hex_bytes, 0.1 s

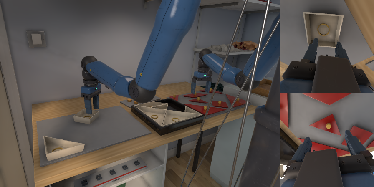R 389 352 1074, 0 100 0, 96 0 28, 94. L -225 376 814, 0 100 0, 36 0 93, 50. Base. Camera 438, 1 33 94, 100 -3 0

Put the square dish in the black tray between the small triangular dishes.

8008008008008008000008507CE8217FE7F77AB786800800800
